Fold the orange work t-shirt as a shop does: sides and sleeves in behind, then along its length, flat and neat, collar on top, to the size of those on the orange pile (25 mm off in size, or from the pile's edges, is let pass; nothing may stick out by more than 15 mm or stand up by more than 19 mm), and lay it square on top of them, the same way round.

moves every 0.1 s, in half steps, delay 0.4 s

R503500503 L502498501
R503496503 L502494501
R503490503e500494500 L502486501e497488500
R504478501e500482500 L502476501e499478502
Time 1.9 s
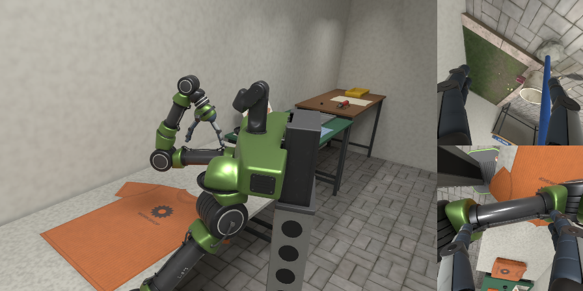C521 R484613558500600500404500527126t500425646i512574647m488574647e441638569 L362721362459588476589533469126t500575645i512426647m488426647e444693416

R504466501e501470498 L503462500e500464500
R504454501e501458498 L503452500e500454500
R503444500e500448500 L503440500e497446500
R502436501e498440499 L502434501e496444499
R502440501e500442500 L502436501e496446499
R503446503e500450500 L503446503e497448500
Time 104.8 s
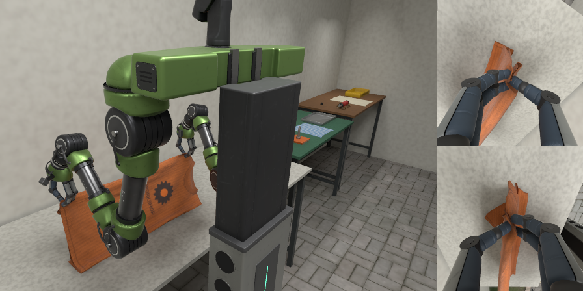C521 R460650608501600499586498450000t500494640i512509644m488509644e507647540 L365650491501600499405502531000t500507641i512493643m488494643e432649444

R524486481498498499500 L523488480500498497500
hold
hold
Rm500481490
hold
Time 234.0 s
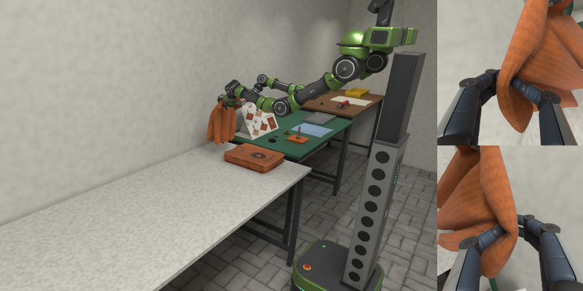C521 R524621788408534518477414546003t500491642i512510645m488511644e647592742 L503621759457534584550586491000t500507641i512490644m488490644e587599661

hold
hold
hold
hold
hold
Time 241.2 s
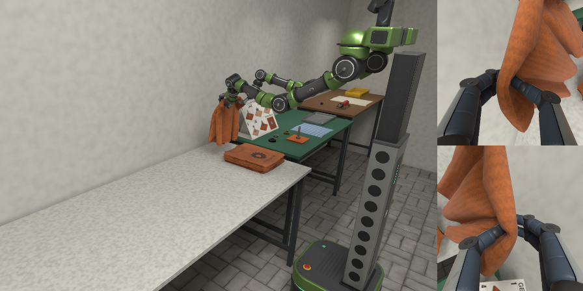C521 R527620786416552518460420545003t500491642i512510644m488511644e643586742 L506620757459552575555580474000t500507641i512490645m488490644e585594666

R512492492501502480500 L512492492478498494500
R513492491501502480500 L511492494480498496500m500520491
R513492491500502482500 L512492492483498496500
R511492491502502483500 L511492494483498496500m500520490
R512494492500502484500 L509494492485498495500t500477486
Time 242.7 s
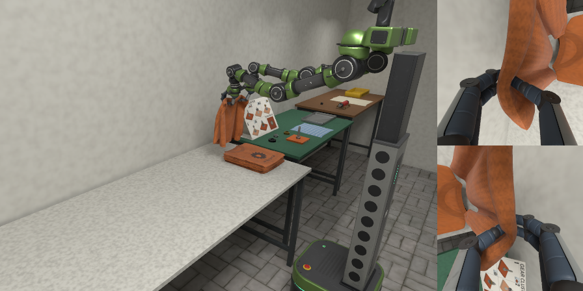C521 R531618783437575521438436545003t500490642i512510644m488511644e634568741 L510618754462575554561564454000t500507641i512490645m488490644e583583674

hold
hold
hold
hold
hold
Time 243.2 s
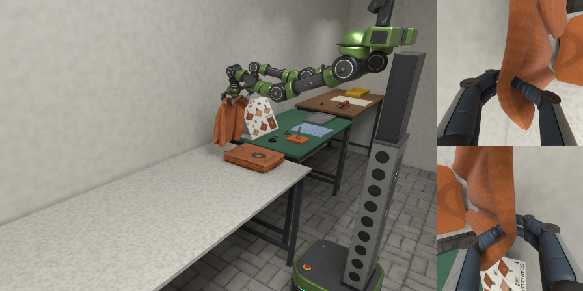C521 R532618783437575521439435545003t500490642i512510644m488511644e635570741 L509618754462575554561564454000t500507641i512490645m488490644e583583673

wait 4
B500503500
B501510501
B501522501
B502533502
B502543502
B503551503
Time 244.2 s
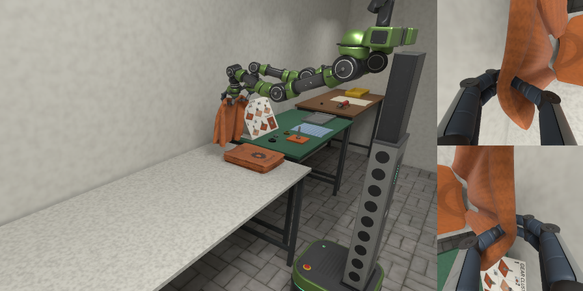C521 R532618783437575521439436546003t500490642i512510644m488511644e633570740 L509618753462575554561564454000t500507641i512490645m488490644e582583672

B503557504
B503560504
B503561503
B503560503
B503556503
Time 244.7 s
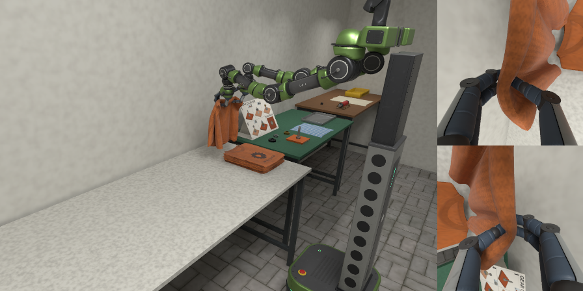C521 R518618768437575520438436545003t500490642i512510644m488511644e621570726 L496618739462575554561564454000t500507641i512490645m488490644e570583659

B503550503
B502542503
B502532503
B501521502
B501510500
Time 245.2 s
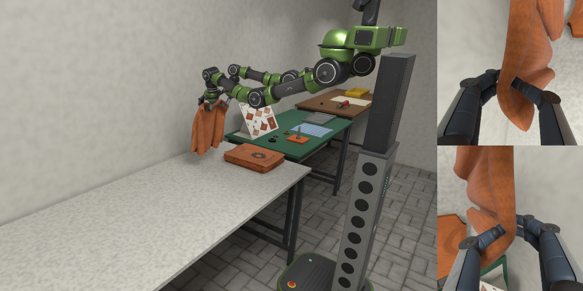C521 R495618742437575520438436544003t500490642i512510644m488511644e599570702 L473618712461575554562564455000t500507641i512490645m488490644e549583634

B501506500
R511496502 B504510500
B508520500
B512531500
B515541501
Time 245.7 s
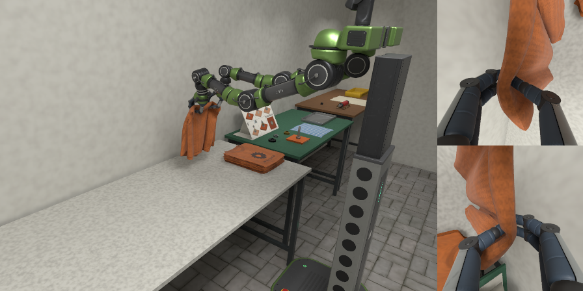C521 R484618729437575519437436544003t500490642i512510644m488511644e588570690 L462619699461575554562564456000t500507641i512490645m488490644e538582622

L489502485 B518548501
B521554501
B522558500
B523561500
B523562500
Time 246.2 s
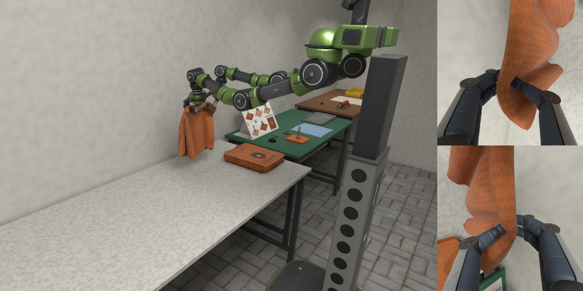C521 R474618724436575519437435544003t500490642i512510644m488511644e577569683 L452618693460575553562564455000t500507641i512490645m488490644e527582614

B524562501
B523561501
B522559501
B520555501
B518548501
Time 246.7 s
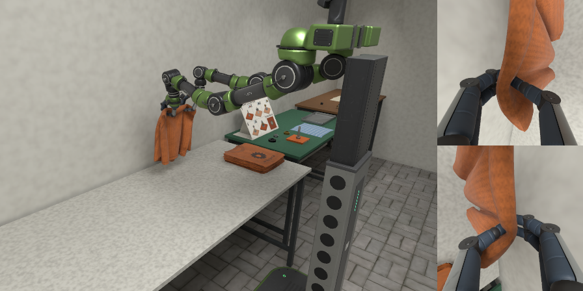C521 R444618705436575519437435544003t500490642i512510644m488511644e548570666 L423618675461575553562564456000t500507641i512490645m488490644e499582597

B516541501
B513532500
B509523500
B505514500
hold
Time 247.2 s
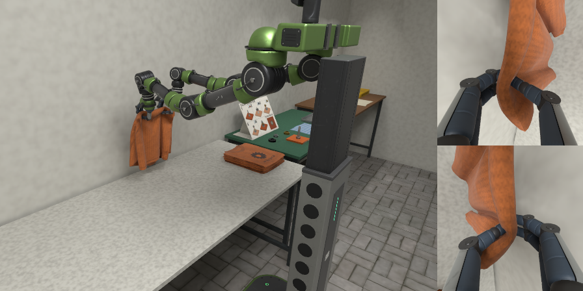C521 R413618685437575519437436543003t500490642i512510644m488511644e517570646 L392619655461575553563564456000t500507641i512490645m488490644e468583577

hold
hold
hold
hold
hold
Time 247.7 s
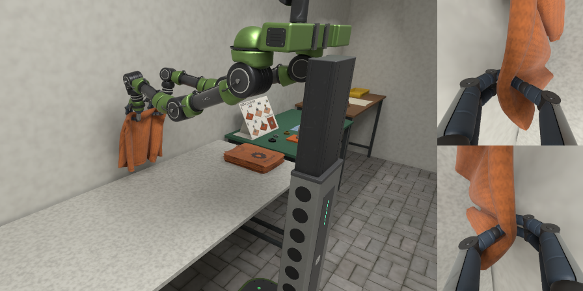C521 R406619681436575519437436543003t500490642i512510644m488511644e511570642 L385619651461575553563564456000t500507641i512490645m488490644e461583573

hold
hold
hold
hold
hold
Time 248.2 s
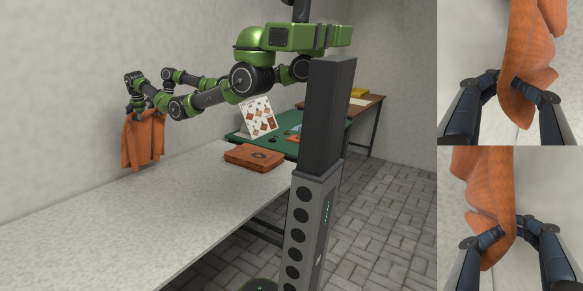C521 R407618681436575519437436543003t500490642i512510644m488511644e511570642 L385618651460575553563564456000t500507641i512490645m488490644e461582573

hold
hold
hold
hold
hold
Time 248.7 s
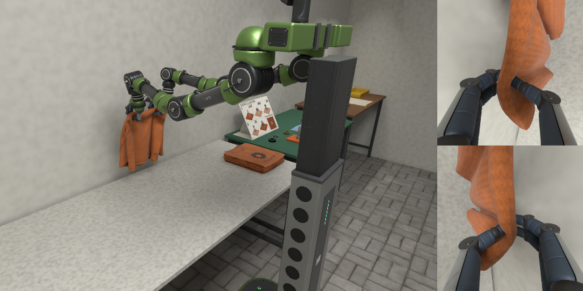C521 R407618681436575519437435543003t500490642i512510644m488511644e511570642 L385618651460575553563564456000t500507641i512490645m488490644e461583573

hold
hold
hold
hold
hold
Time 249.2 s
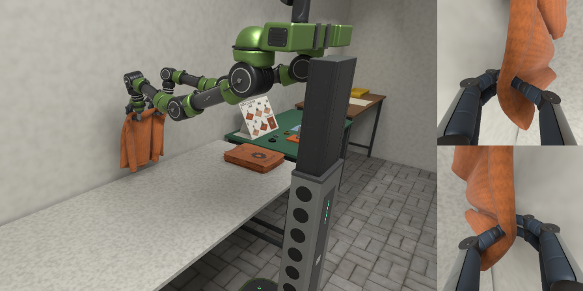C521 R406618681436575519437436543003t500490642i512510644m488511644e511570642 L385618651460575553563564456000t500507641i512490645m488490644e461583573

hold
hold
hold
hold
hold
